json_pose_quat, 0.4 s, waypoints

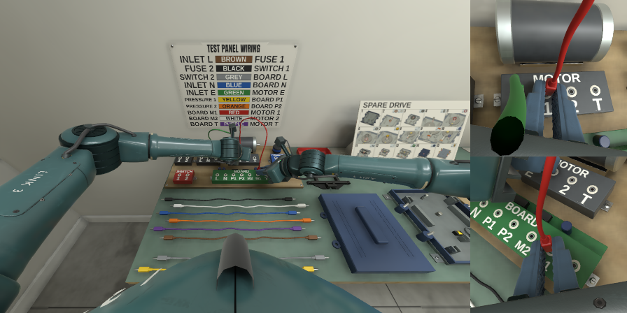R 509 -97 65, 49 52 -70, 72 -69 -1, 10. L 604 -19 64, 68 -18 -71, -26 -97 0, 10. Base. Head 0 43. Camera 112 0 511, 73 0 -68, 0 -100 0
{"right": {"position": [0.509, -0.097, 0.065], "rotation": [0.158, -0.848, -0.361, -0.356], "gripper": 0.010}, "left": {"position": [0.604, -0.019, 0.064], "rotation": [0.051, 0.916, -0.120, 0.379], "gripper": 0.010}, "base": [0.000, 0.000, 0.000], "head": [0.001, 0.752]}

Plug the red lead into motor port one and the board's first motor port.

{"right": {"position": [0.509, -0.097, 0.056], "rotation": [0.155, -0.848, -0.361, -0.354], "gripper": 0.000}, "left": {"position": [0.603, -0.018, 0.054], "rotation": [0.050, 0.917, -0.119, 0.378], "gripper": 0.000}, "head": [0.000, 0.751]}
